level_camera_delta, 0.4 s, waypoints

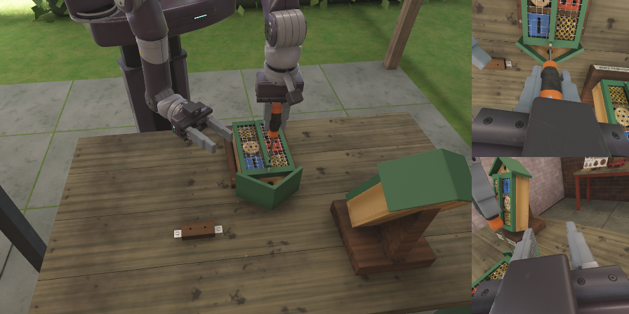R -36 544 586, 72 5 -69, -69 0 -72, 46. L 92 509 613, -1 100 1, 100 1 3, 27. Base. Camera 763, 0 71 70, 100 0 0

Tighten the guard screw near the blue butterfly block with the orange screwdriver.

R500500500 L500508500500500500490
